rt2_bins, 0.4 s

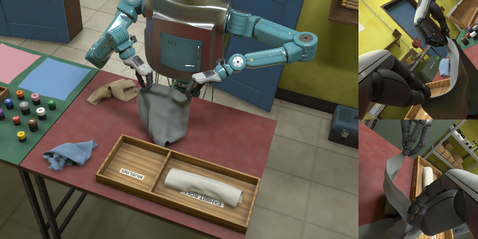R 495 -50 982, 3 8 -100, 36 93 9, 0, tips 16 42 123, 21 56 124, 4 57 124. L 471 132 971, 33 -36 -87, -58 65 -49, 0, tips 13 -45 125, 22 -48 125, 4 -50 126. Base. Camera 1644 384 2025, -69 -17 -70, -29 95 6

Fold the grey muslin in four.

0 129 139 163 128 128 126 255 128 128 128 128 128 128 128 128 128 137 142 165 136 137 116 254 128 128 128 128 128 128 128 128 128 128 128 128
